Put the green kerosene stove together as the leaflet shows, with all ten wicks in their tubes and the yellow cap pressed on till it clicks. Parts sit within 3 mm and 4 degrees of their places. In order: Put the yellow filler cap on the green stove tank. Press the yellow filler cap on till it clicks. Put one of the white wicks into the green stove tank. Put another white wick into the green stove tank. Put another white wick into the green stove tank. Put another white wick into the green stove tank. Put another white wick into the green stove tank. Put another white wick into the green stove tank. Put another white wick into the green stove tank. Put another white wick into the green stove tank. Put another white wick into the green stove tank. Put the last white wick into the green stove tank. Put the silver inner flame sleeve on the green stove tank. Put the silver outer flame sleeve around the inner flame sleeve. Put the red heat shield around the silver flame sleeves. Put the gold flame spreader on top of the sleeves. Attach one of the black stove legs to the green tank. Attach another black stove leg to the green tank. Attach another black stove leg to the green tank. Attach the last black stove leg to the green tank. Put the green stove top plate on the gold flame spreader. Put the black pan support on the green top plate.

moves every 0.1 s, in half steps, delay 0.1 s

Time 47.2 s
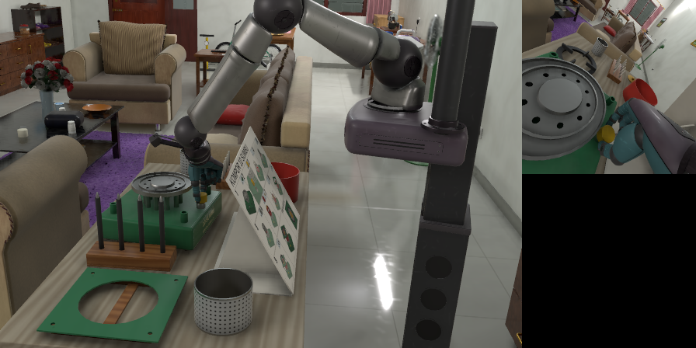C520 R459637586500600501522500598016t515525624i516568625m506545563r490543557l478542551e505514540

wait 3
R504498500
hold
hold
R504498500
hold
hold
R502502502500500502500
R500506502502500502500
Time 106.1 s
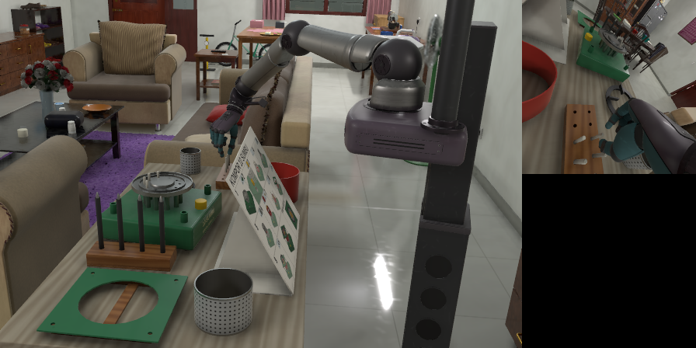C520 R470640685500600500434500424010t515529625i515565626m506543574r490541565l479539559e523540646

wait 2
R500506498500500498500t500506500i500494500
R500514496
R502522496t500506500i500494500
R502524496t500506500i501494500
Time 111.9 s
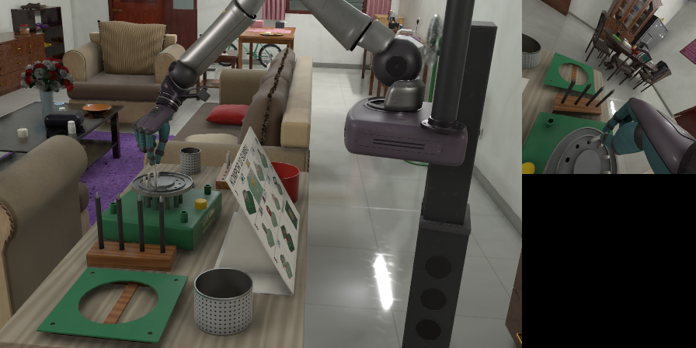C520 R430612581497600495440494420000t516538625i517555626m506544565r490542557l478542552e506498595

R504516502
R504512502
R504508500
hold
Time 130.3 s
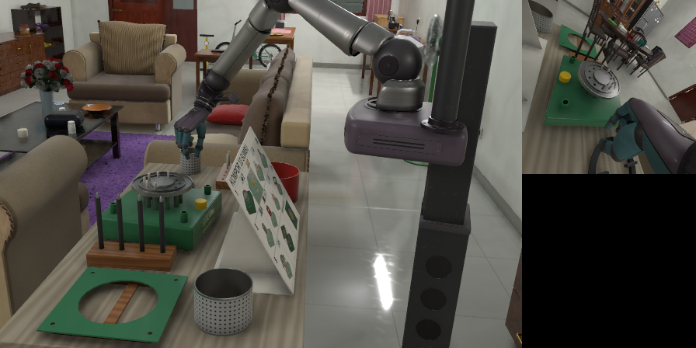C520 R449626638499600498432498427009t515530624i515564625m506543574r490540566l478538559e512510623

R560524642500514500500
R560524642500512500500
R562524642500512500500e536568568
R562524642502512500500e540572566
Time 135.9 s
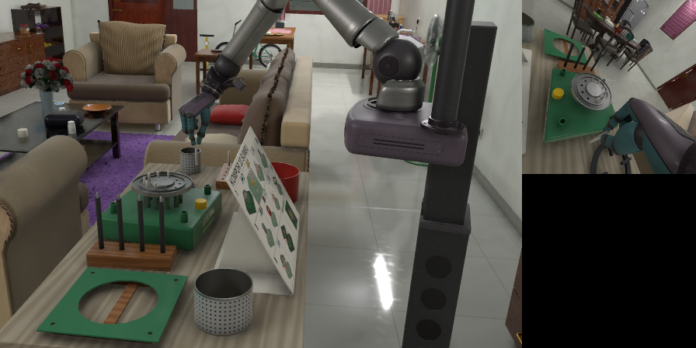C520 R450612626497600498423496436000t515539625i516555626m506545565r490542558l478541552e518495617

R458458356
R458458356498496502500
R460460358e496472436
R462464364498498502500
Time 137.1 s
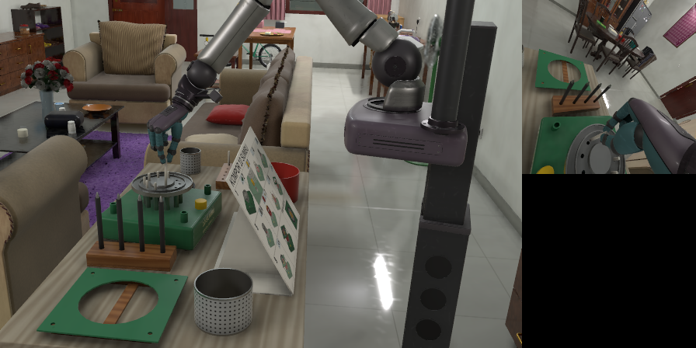C520 R437611581495600497425494434000t516538625i517555626m506545565r490542558l478541552e512491597

hold
hold
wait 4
R504500504
hold
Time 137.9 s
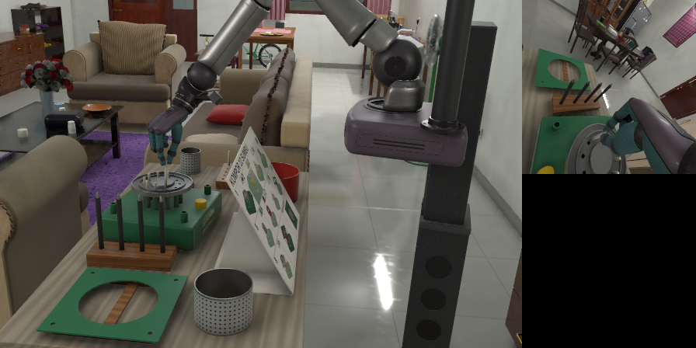C520 R437612581495600497425494434000t516538625i517555626m506545565r490542558l478541552e512492597

hold
hold
hold
R502500504500500498500
R500502504500500496500
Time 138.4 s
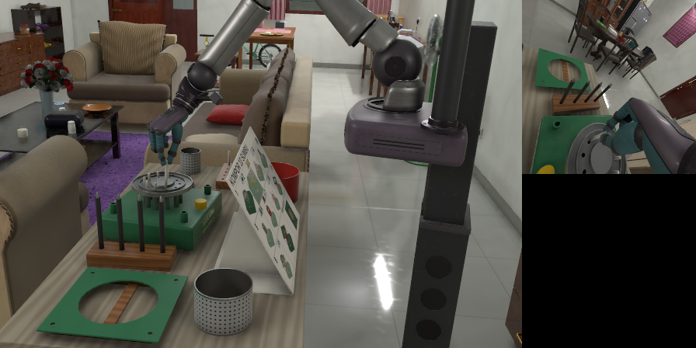C520 R437612582495600497425494434000t516538625i517555626m506545565r490542558l478541552e512492598

R498506506500500494500
R498510504500500494500
R500514502
R502516502
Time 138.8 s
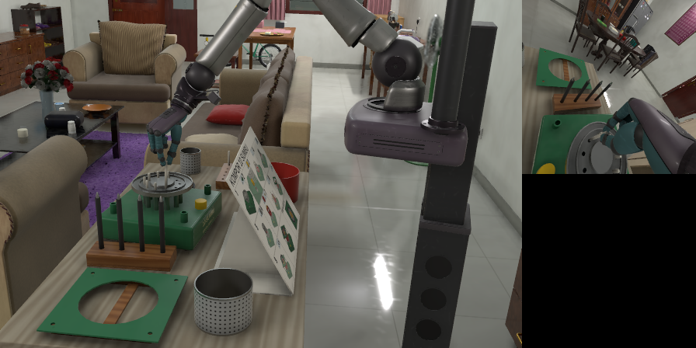C520 R437613582498600497425496434000t516538625i517555626m506545565r490542558l478541552e510493596

R502512502500500498500
hold
hold
hold
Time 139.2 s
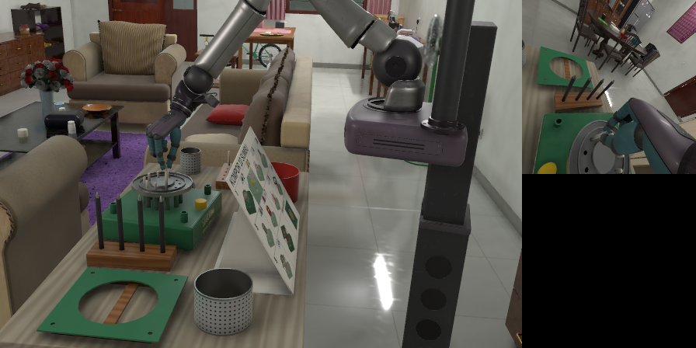C520 R437615582499600497425497434000t516538625i517555626m506545565r490542558l478541552e509494596

hold
R504510500502500502500
R504524500504500502500e492516512
R506544500e486528518
R504554502e480538522
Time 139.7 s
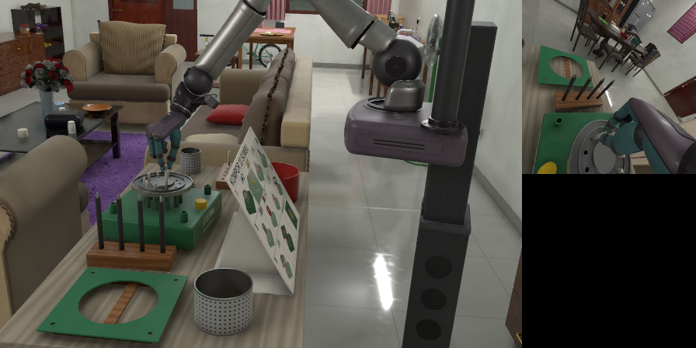C520 R437617582499600498425498434000t516538625i517555626m506545565r490542558l478541552e508496597

R504554500e480540522
R502546502
R502530500
hold
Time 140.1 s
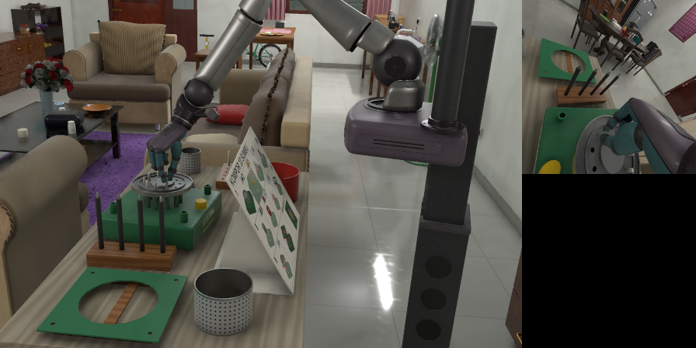C520 R437624582499600498425498434000t516538625i517555626m506545565r490542558l478541552e506501600

hold
hold
hold
Rt501505498i500493497
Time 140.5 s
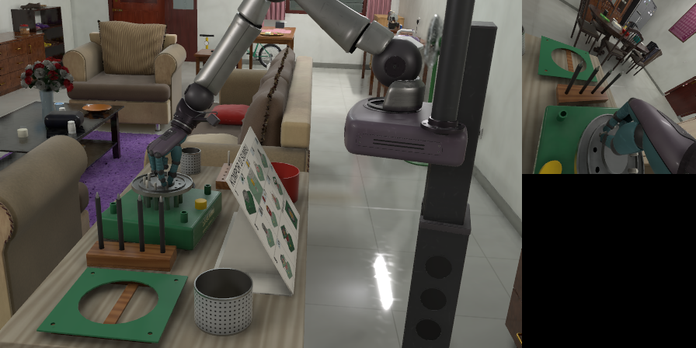C520 R437627582499600498425498434000t516538625i517555626m506545565r490542558l478541552e505502600

Rt500502499i500498499
Rt500499500i500501500
Rt500497500i501503500
Rt500495500i500505500
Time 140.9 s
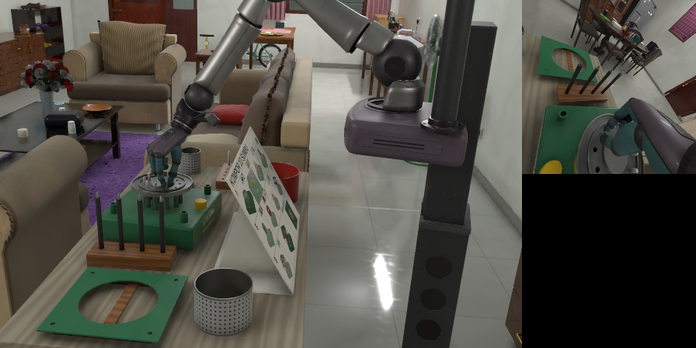C520 R437627582499600498425498434000t516536625i517557626m506545565r490542558l478541552e505502600

Rt500490499i499510499m500499503r500498503l501498502
Rt499494500i498507500m500499505r500497504l501498503
Rm500501504r500499506l501498503
Ri499500500m500501504l500500505
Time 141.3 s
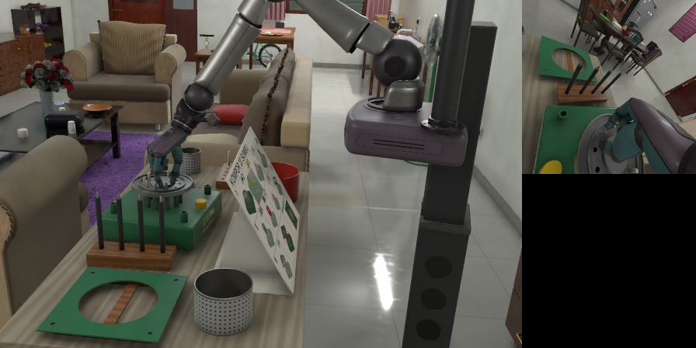C520 R437627582499600498425498434011t515529624i515565626m506544568r490540561l479539555e505502600

Rm500501503r500501503
R504494502r500500502
R504480502m500500502r500500502
R504466504l500500501
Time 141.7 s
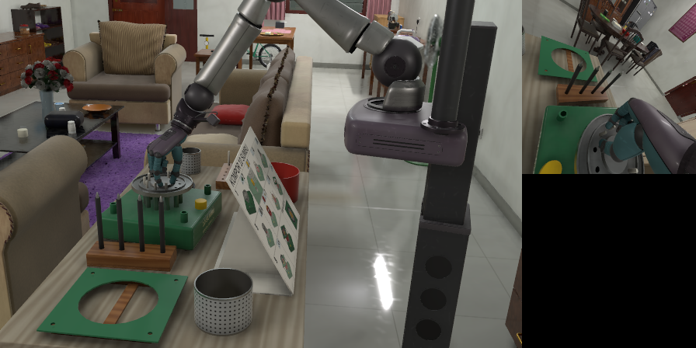C520 R437626582499600498425498434011t515529625i515565626m506545572r490540565l479539559e505502600

R510464520500504500500
R520470544500508500500m500499501
R534486578500514500500
R546500608500520500500m500499501e528490556
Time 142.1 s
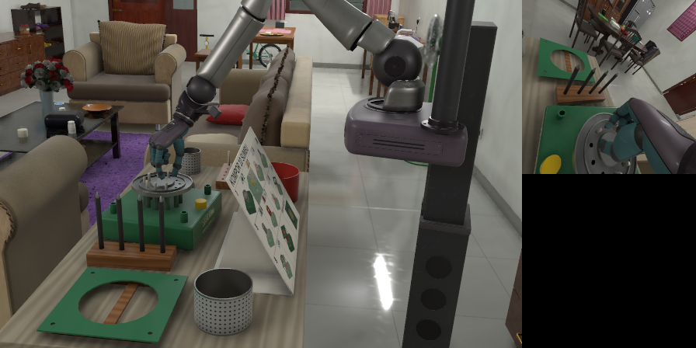C520 R439622586499600499424498436011t515529625i515565626m506544573r490540566l478539560e507498600

R554512628500524498500e532498570
R560516638500526498500
R560518640500526500500
R562518642500526500500
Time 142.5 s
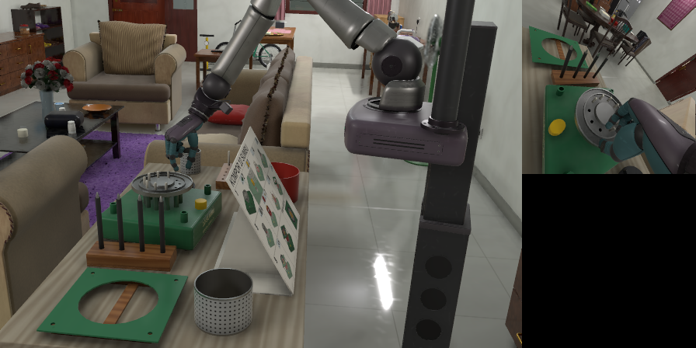C520 R447623608499600499415499447010t515529625i515565626m506543574r490540566l478539560e513497612

R562520642500526500500
R562520644500526498500
R560520642500526500500e532520562
R560518642502526500500e532522562
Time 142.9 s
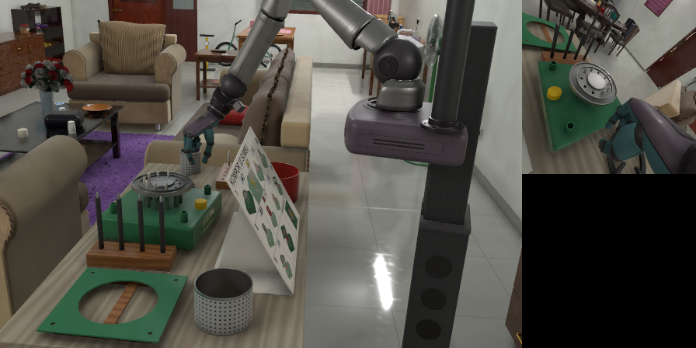C520 R456627630499600499409499459010t515529625i515565626m506543574r490540566l478539560e518500622

R562518642500526500500e532524560
R562518642500526498500e530528556
R562520642500526498500
R560520642502526500500
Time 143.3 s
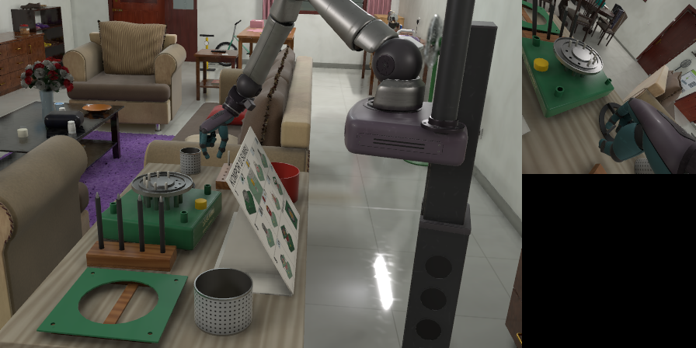C520 R463629649499600499404499471010t515529625i515565626m506543574r490540566l478539560e522502629

R560518642502526500500
R562518642502526500500
R560518640500526500500
R560520636500526500500e526550548
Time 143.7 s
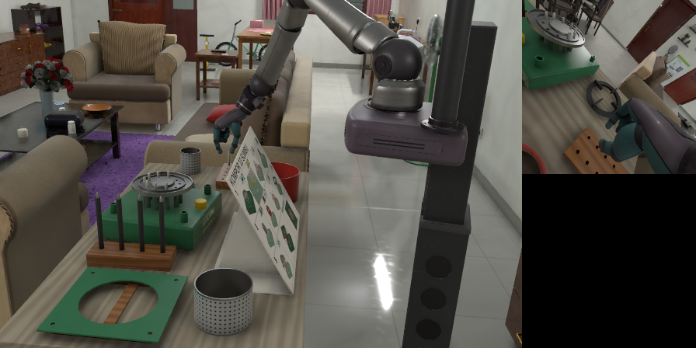C520 R472632672500600499401499484010t515529625i515565626m506543574r490540566l478539560e525508637

R552518620500522500500e526548544
R544518598502518500500e522544536
R530524566502512500500e514542528
R518530536e506538520
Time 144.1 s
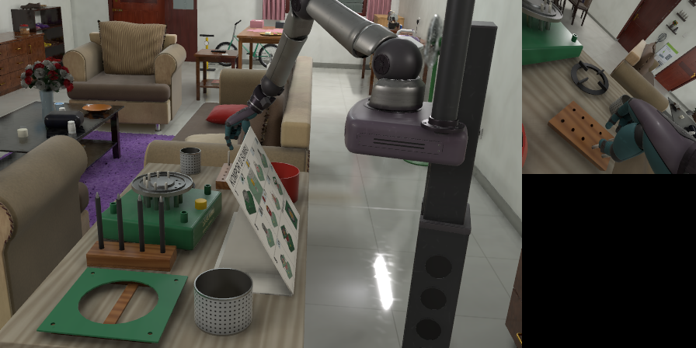C520 R479636690500600499400500496010t515529625i515565626m506543574r490540566l478539560e529515644

R508526516500504500500e502528512
Re500516506
hold
hold
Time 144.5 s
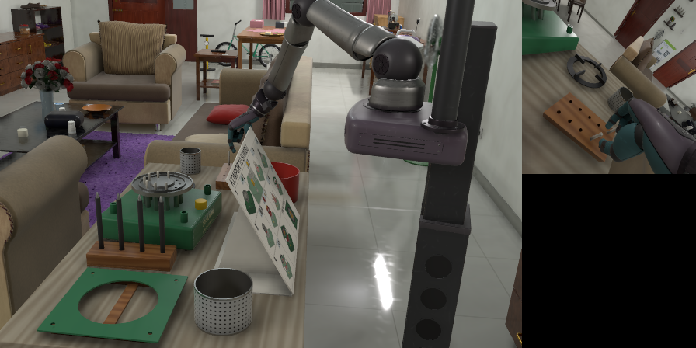C520 R481640694500600499400500498010t515529625i515565626m506543574r490540566l478539560e530520646

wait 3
R500498496
hold
hold
R498506494502500498500t500506500i501494500
R498514492
R498522490t500506500i501494500
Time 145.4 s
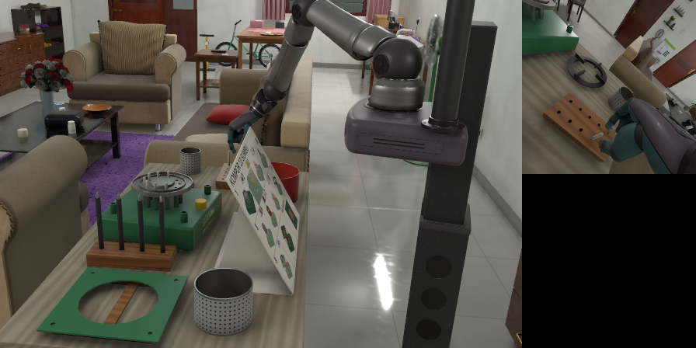C520 R480640694500600499400500498009t515530625i515564626m506543574r490540566l478539560e530520646

R500524492502500500500t500505500i500494500
Rt500505500i500494500
R502510498t500505500i501494500
Rt500502499i500497499
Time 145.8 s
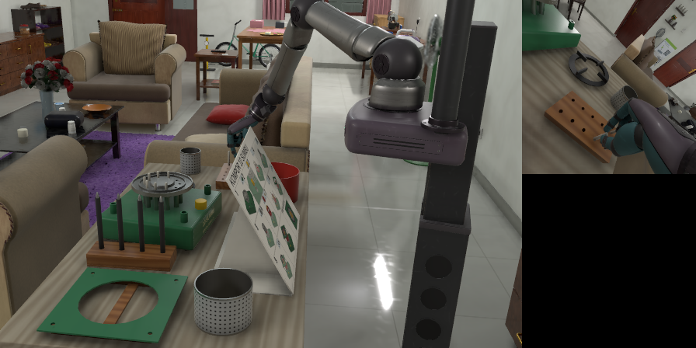C520 R480643693501600500400501498000t515537625i516556626m506543574r490540566l478539560e529522646

Rt501506497i501493497m500500498r500500498l501500498
Rt501507497i501493497m500500497r500500497
Rt501512497i501493498m500500497l501500497
Rt502512497m500500497r500500497
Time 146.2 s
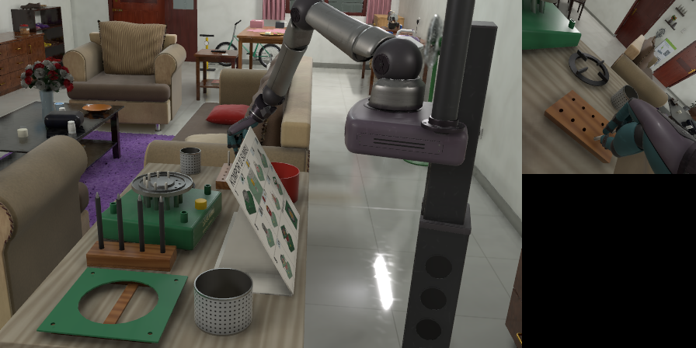C520 R480644693500600500400500498000t515536625i517551625m506543572r490540564l479539558e529523646

Rm500500497r500500497l500500498
R502496498m500500497l500500498
R502482498m500500497r500500497l500500498
R500464498
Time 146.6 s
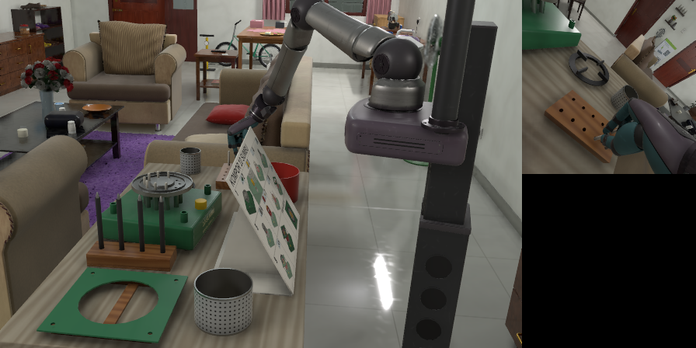C520 R480644693500600500400500498000t515538625i516553626m506543568r491540561l479539555e529523646

R498438496t502508498i501495498m500501498r499501498l500501498
R492420490500504500500t502507498m500501500l500501499
R474406470500512500500t501507498r500501500l500501500e496418458
R452402446500522500500i500496499m500500501r500501501l500500501
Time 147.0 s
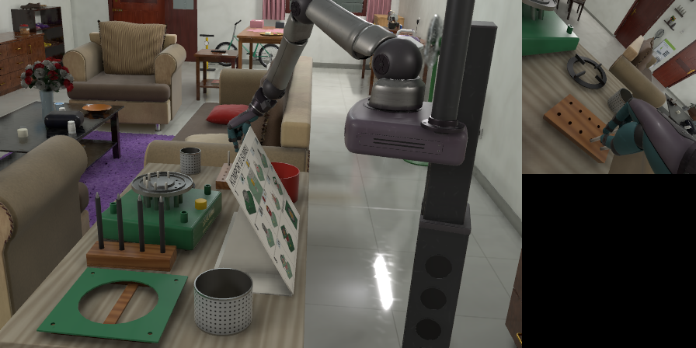C520 R480637692500600501400500499000t515537625i517552626m506544566r490541559l479540553e529517644

R430412422500534502500
R414428404502542502500
R404444392502546504500
R402452386502548502500
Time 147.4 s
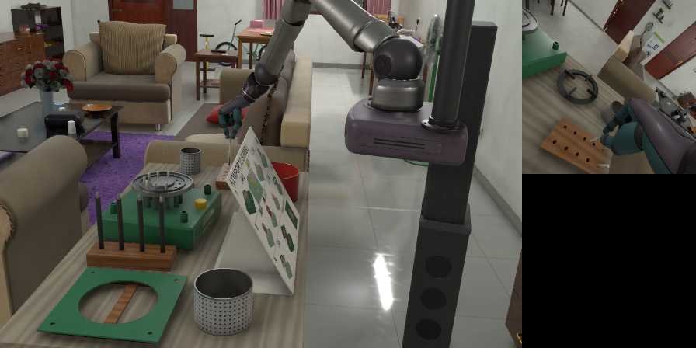C520 R469622681499600501401499517000t515538625i516553626m506544567r490542560l478540554e526500631

R408456380500550502500
R416458374500550502500
R426462368500552502500
R434462362502550502500t502508498i501494498m500500501
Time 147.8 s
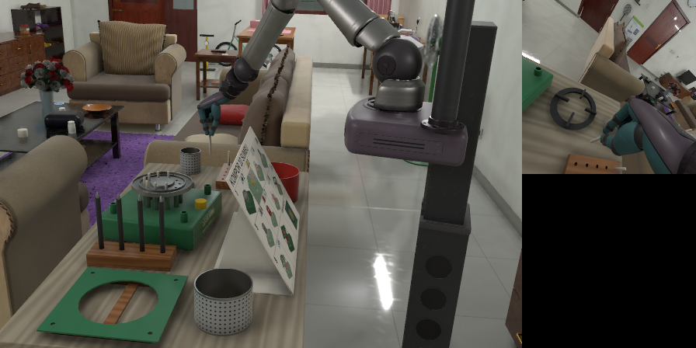C520 R454615663498600502409497542000t515538625i516553626m506544567r490542560l478540554e519492615

R444460356502552502500i501495498r500500501
R452456354502550502500t501508498i501494498
R464456352502550504500i501492498r500500499
R472458350502548504500t500508498i501491497m500500499
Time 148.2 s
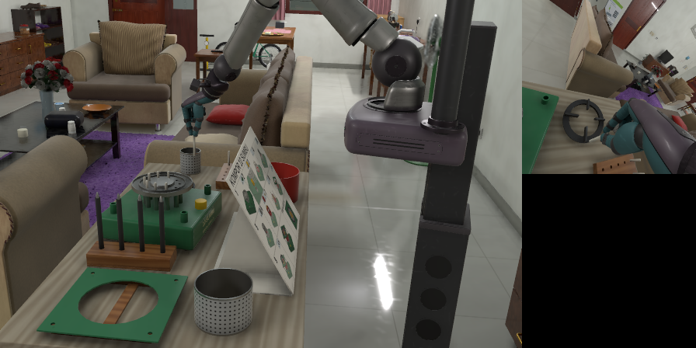C520 R446610641498600503424497565000t516539625i516555626m506544568r490541560l478540554e510490583

R478460348504548504500t501508497i502489496m500500498l501500499e512500324
R484462346504548502500i502490497r500501498e524500350
R488466354504544502500m500500498l500501498e528502374
R490476366502542502500e524510398
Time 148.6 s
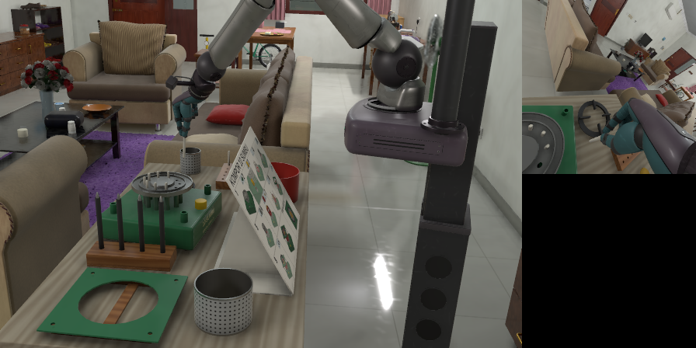C520 R443604621497600505441495580000t516539625i516554626m506544566r490542559l479540554e512490562

R492508394502532500500
R494538422500524500500
R498558454500514500500
R500556476t501506499i500494498
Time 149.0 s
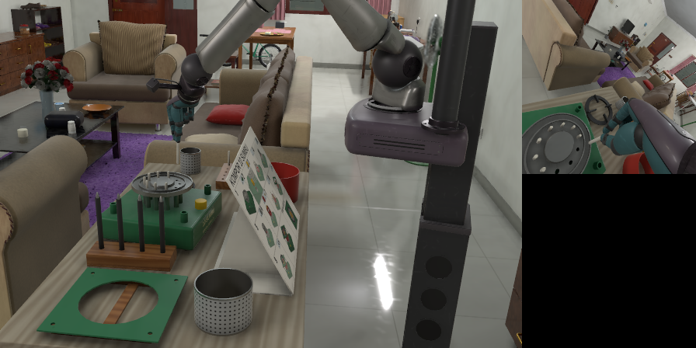C520 R441605601498600506458493591000t516539624i517553626m506544565r490542558l478541552e514495546

R504540490i500495498m500500501r500499501l501499501
Rm500500502r500499502l501499502
R504508500t501507498
Rt501506498m500500502
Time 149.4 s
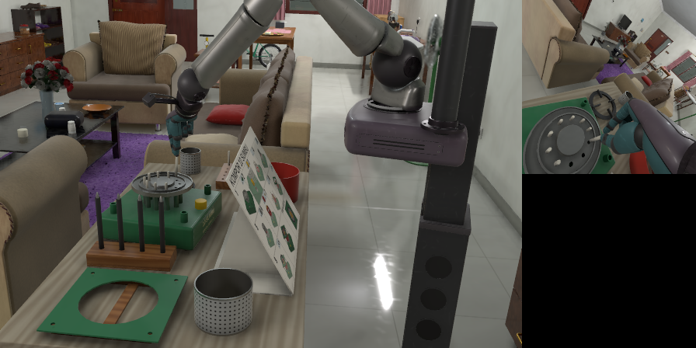C520 R441611599498600506460493591000t516539625i516554626m506544566r490541559l479540554e512498544

hold
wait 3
R502498502
R504498504
hold
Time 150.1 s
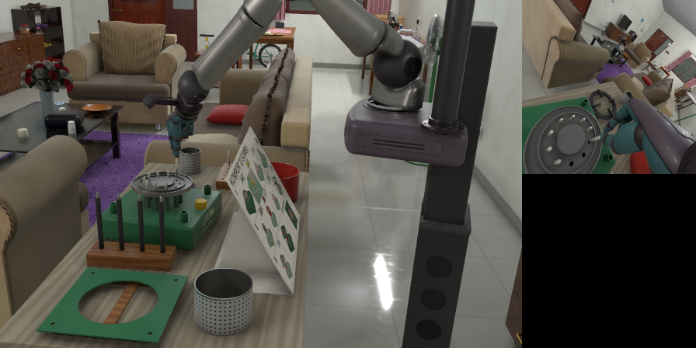C520 R441612599498600506460493591000t516539625i516555626m506544568r490541560l479540554e512498544

hold
hold
R502498502
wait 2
R502500502498500498500
R500502504496500496500
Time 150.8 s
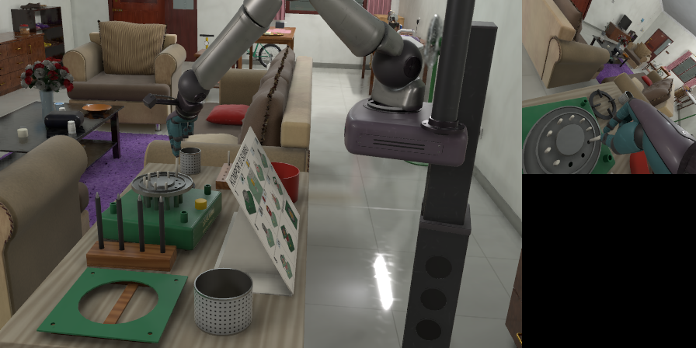C520 R441612600498600506460493591000t516539625i516555626m506544568r490541560l479540554e512498544

R498506506494500494500
R498510506492500494500
R500514506
R502516502
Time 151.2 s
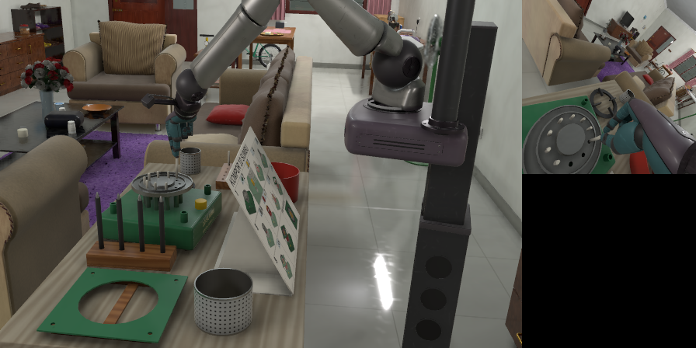C520 R441613600501600503460497592000t516539625i516555626m506544568r490541560l479540554e510498549

R502512502
hold
R502502502
hold
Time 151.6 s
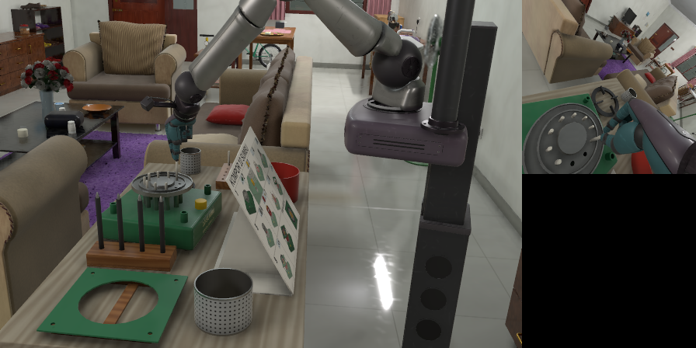C520 R441615600501600502460498592000t516539625i516555626m506544568r490541560l479540554e509499549

hold
hold
R504512502
R504526502
R504544502
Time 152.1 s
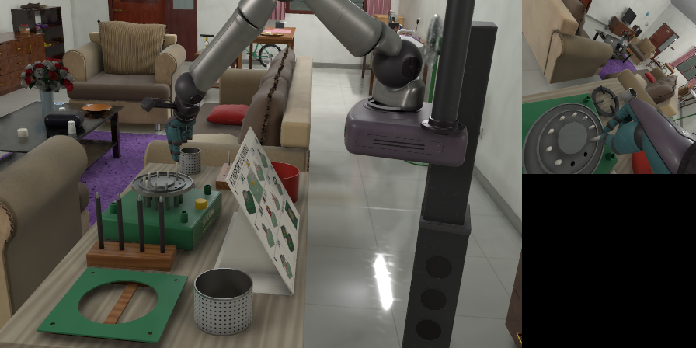C520 R441616600501600502460498592000t516539625i516555626m506544568r490541560l479540554e508500549

R502556500
R502556500
R502548500
R504532502
